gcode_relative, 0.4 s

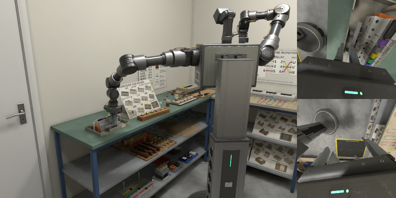R 418 -259 531, 0 0 -100, 90 -44 0, 110. L 107 748 69, 0 0 -100, 66 75 0, 17. Base. Camera -1418 532 635, 97 -2 -25, -2 -100 -1

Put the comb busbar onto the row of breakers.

T2 G91 G1 X1.8 Y3.7 Z-19.2
